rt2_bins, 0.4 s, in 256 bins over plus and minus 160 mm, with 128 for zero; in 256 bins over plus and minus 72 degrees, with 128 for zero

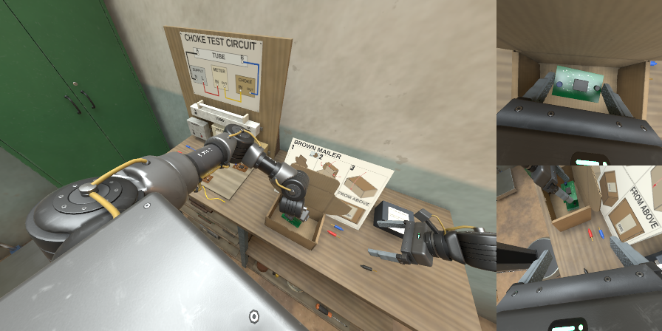R 536 -160 197, 3 64 -77, 100 -4 0, 110. L 530 108 73, 47 -2 -89, -4 -100 0, 89. Base. Camera 114 49 751, 55 43 -72, 62 -79 0

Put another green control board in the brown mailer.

0 128 128 128 128 128 128 0 129 128 111 128 128 129 17 128 128 128
